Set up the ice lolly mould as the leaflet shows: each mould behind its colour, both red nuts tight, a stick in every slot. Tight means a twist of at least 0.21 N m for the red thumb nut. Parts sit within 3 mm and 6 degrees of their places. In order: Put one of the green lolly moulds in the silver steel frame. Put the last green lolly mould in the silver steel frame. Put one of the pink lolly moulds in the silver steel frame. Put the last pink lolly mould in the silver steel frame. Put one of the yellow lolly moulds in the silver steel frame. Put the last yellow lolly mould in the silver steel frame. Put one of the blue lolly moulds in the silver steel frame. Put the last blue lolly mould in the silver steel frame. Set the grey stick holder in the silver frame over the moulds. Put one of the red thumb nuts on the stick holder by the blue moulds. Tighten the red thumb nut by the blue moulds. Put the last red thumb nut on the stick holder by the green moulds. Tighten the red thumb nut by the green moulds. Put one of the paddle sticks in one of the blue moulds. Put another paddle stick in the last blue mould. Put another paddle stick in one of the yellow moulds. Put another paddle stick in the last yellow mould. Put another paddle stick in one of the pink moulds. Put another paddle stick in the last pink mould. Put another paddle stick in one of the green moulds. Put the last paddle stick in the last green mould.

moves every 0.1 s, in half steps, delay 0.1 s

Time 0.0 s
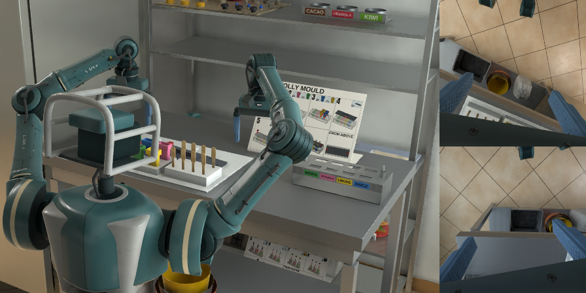C521 R531652651500600501403499524110e545624582 L439649680501600500403500524110e376629656

hold
R500496500 L500496500
R500488500e500488500 L500488500e500488500
R500476500e500474500 L500474500e500474500
R500462500e500462500 L500462500e500462500
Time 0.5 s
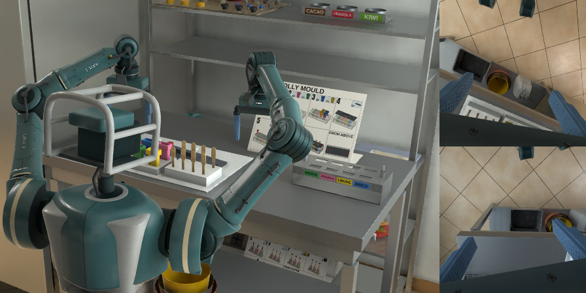C521 R531650651499600501403499524110e545623582 L439647680500600500403500524110e376628655

R500452500e497456501 L500454500e503456499
R500446500e496454503 L500446500e505454498
R500452500e497456501 L500450500e503456499
R500458500e500458500 L500456500e500458500
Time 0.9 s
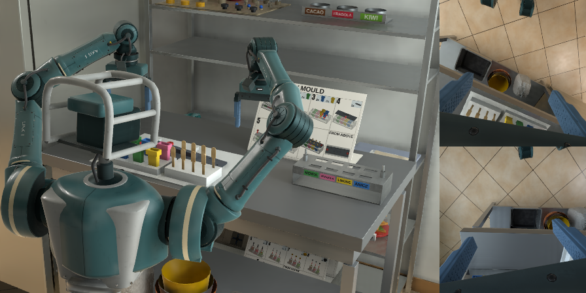C521 R531640651499600501403499523110e544614583 L438637680501600500403501524110e377619655

R500460500e500458500 L500460500e500458500
R500456500e500458500 L500458500e500458500
R500458500e500458500 L500460500e497458501
R500460500e502458501 L500460500e499458502
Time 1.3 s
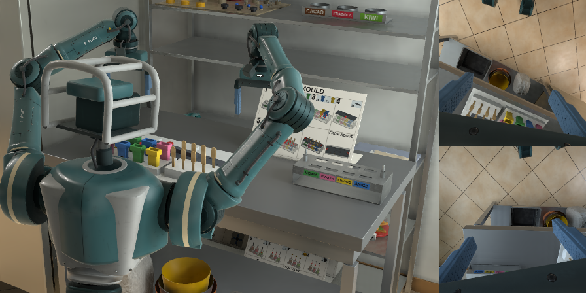C521 R531631651499600501403499524110e544605583 L438628680501600500403500524110e377610655

R500460500e503458499 L500460500e499458502
R500456500e500456500 L500456500e500456500
R500456500e498456499 L500454500e501456498
R500456500e500458500 L500456500e501456498
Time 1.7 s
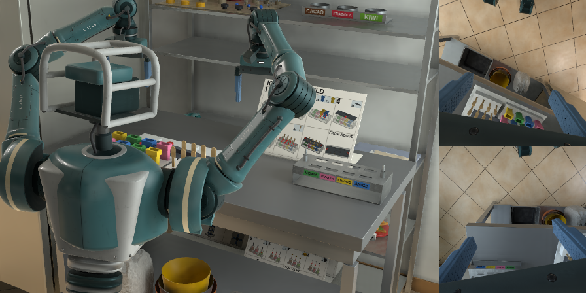C521 R531621651499600501403499524110e544594583 L438618680501600500403501524110e377599655

R500458500e500458500 L500460500e500458500
R500460500e500458500 L500460500e499460502
R500464500e503460499 L500464500e496460503
R500474500e506464496 L500474500e494464504
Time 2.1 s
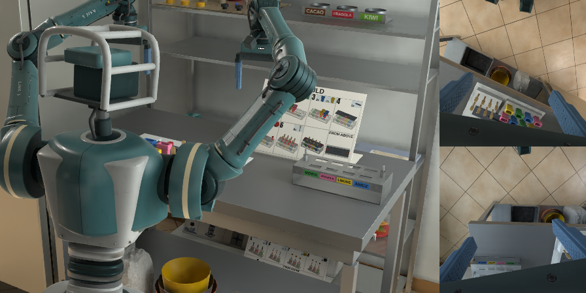C521 R531613651500600501403499524110e544587583 L438610680500600500403500524110e377592655

R500486500e504478497 L500486500e495478502
hold
hold
hold
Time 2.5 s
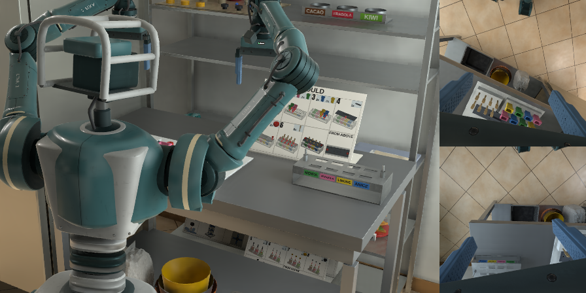C521 R531611651499600501403499524110e545583582 L438608680501600500403501524110e376587656

R500498500
hold
B501500498
B502502494
B504504487
B506505480
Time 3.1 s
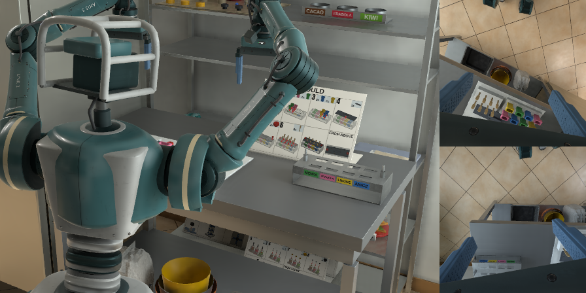C521 R531610651499600501403499524110e545583582 L439608680501600500403500524110e376587656

B508507473
B510509467
B512510460
B514511454
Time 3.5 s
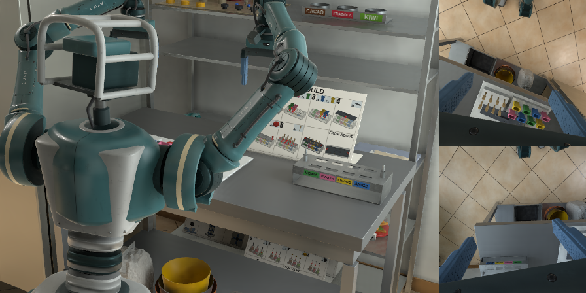C521 R535611648500600501405499531110e543583578 L445608683500600500405500532110e380587664

B516513449
B518515444
B519516438
B521516433
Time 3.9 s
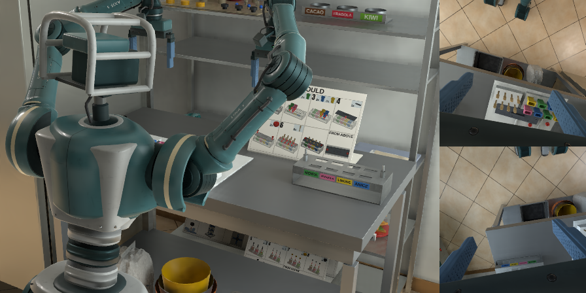C521 R541610639500600501412499547110e537583568 L459608689500600500412500547110e394587684

B522517429
B524518426
B524519423
B526520419
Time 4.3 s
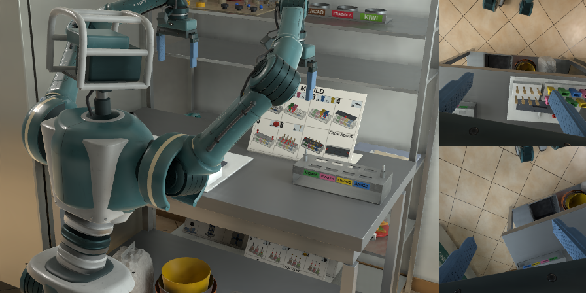C521 R548611628500600501422499562110e531583560 L476608693500600500422500562110e409587697

B526521416
B527521415
B527521414
B528521412
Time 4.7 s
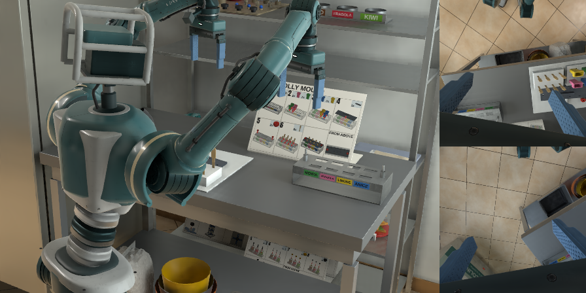C521 R552610613500600501439499579110e520583551 L498608693500600500439500579110e433587713

B528521412
B529522412
B528522413
B527521413
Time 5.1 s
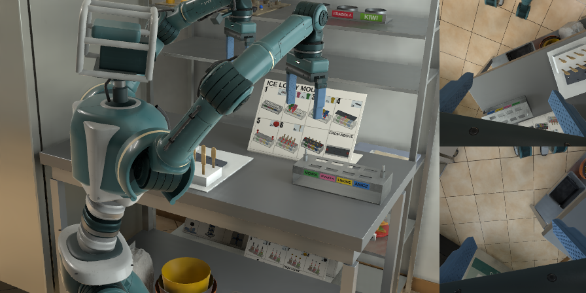C521 R553610597500600501461499592110e506583544 L520608688500600500461500592110e464587723

B527520415
B526520418
B525519421
B524518424
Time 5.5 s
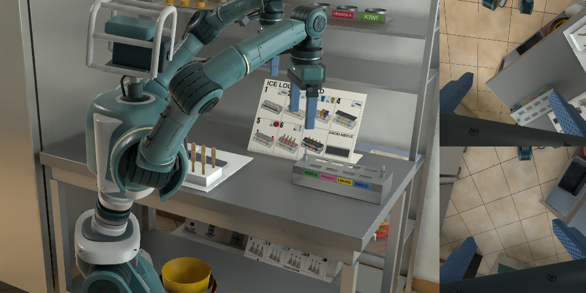C521 R549610580501600501485499599110e491583542 L541608677500600500485500599110e495587726

B523518428
B521517432
B520516436
B518515442
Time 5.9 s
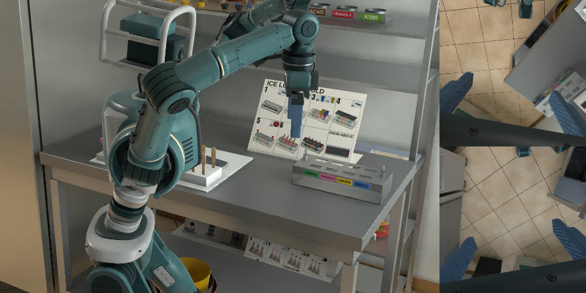C521 R544610568501600501506499600110e478583542 L555608664500600500507500600110e521587721

B516514447
B515512452
B513510458
B511509464
